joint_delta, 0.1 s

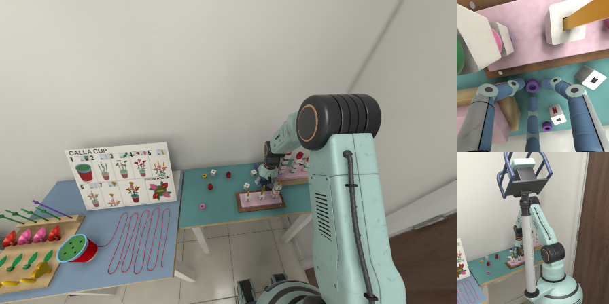R joints 6 37 105 2 30 -55, 469 -50 824, 0 0 -100, 67 75 0, 33, tips 0 -25 147, 21 13 147, -21 12 147. Torso joints 272. Base. Camera 53 199 1523, 69 -9 -72, -13 -99 0

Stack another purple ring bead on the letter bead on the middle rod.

R500508501501489500501t500499500i500500500m500500500 B500500500
